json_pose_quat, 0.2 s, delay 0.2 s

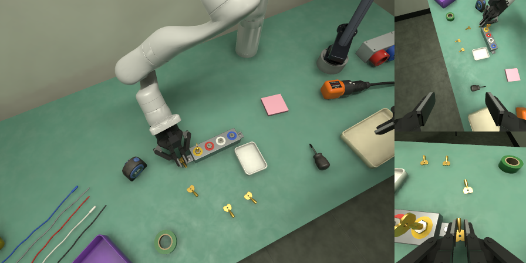R 622 -328 28, 33 55 -77, 86 -52 0, 13. L 507 109 309, 23 -33 -92, -81 -58 0, 85. Camera 814 -117 728, -38 -26 -89, -47 88 -6
{"right": {"position": [0.622, -0.328, 0.028], "rotation": [0.167, -0.819, -0.462, -0.297], "gripper": 0.013}, "left": {"position": [0.507, 0.109, 0.309], "rotation": [0.094, 0.871, -0.446, 0.181], "gripper": 0.085}}

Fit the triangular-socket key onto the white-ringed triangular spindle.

{"right": {"position": [0.608, -0.347, 0.027], "rotation": [0.159, -0.828, -0.446, -0.299]}}
